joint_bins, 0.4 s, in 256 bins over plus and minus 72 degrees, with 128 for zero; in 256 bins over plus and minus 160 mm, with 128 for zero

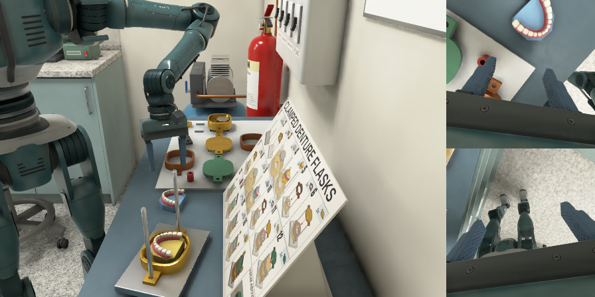R joints 119 47 -94 114 -65 98 -112, 378 -176 1225, 0 0 -100, 0 -100 0, 110. L joints 71 72 -104 130 -124 63 48, 329 263 918, 16 -6 -99, -32 -95 1, 69. Torso joints 501. Base. Camera 1038 -150 1347, -69 58 -43, 65 76 0

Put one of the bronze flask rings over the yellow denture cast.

128 128 128 128 128 128 128 255 125 153 123 132 135 124 80 160 128 128 128 128
